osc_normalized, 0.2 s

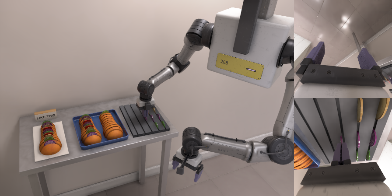R 186 -437 62, 0 0 -100, -87 50 0, 2. L 450 -3 106, 0 0 -100, 0 -100 0, 94. Camera 1164 311 917, -68 -51 -52, -62 78 4

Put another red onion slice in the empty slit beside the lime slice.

[0.095, -0.138, 0.031, -0.002, -0.001, 0.310, 0.90, 0.000, 0.000, 0.000, 0.000, 0.000, 0.000, -1.00]
